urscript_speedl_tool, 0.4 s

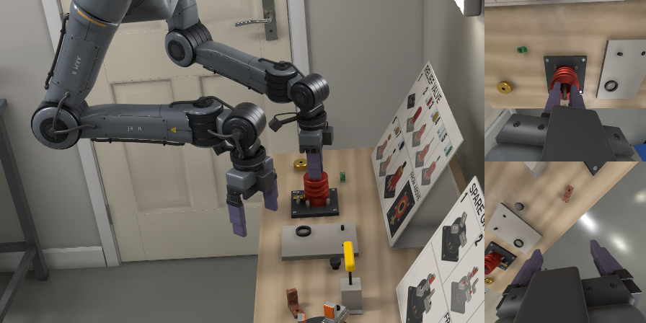R -70 860 1298, 0 100 0, -62 0 -78, 94. L 72 944 1599, 0 100 0, -26 0 -97, 20. Base. Camera 1043, -6 49 87, 99 11 0

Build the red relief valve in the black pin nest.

speedl(in_tool([0.000, 0.000, 0.000, 0.00, 0.00, 0.00]), a=5) # right
rq_move(0) # right
speedl(in_tool([0.001, -0.001, -0.031, 0.00, 0.00, 0.00]), a=5) # left
rq_move(201) # left
set_base([0.000, 0.000, 0.000])
